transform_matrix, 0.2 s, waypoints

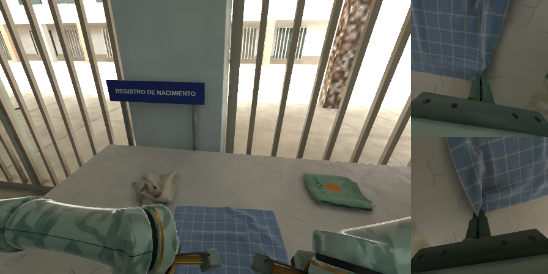R 410 -126 29, 18 0 -98, 98 0 18, 2. L 406 113 29, 16 0 -99, -99 1 -16, 2. Base. Head 8 26. Camera 228 13 450, 89 13 -44, 14 -99 0
right matrix: -0.003 0.984 0.176 0.410 1.000 0.003 0.000 -0.126 -0.001 0.176 -0.984 0.029; gripper: 0.002
left matrix: -0.006 -0.987 0.164 0.406 -1.000 0.006 0.000 0.113 -0.001 -0.164 -0.987 0.029; gripper: 0.002
base: 0.000 0.000 0.000
head: 0.140 0.454

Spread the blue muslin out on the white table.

right matrix: -0.003 0.989 0.149 0.401 1.000 0.003 0.001 -0.127 0.000 0.149 -0.989 0.027; gripper: 0.000
left matrix: -0.007 -0.990 0.142 0.397 -1.000 0.006 -0.003 0.113 0.002 -0.142 -0.990 0.028; gripper: 0.000
